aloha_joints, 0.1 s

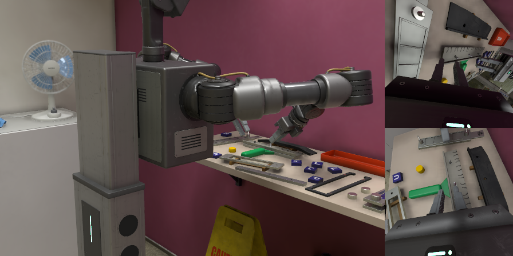R joints 95 32 -102 97 -37 20 -106, 561 -51 61, 0 71 -71, 100 -1 0, 23. L joints 104 35 -118 93 -31 29 -19, 581 126 56, 0 -64 -77, 0 -77 64, 24. Torso joints 657. Base. Camera -714 -1080 468, 63 74 -22, 76 -65 0
[1.824, 0.602, -2.065, 1.621, -0.547, 0.509, -0.332, 0.21, 1.654, 0.561, -1.783, 1.687, -0.650, 0.345, -1.854, 0.21, 0.657, 0.000, 0.000, 0.000]

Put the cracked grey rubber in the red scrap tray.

[1.796, 0.590, -2.071, 1.615, -0.528, 0.488, -0.338, 0.21, 1.624, 0.541, -1.788, 1.678, -0.633, 0.317, -1.863, 0.18, 0.657, 0.000, 0.000, 0.000]
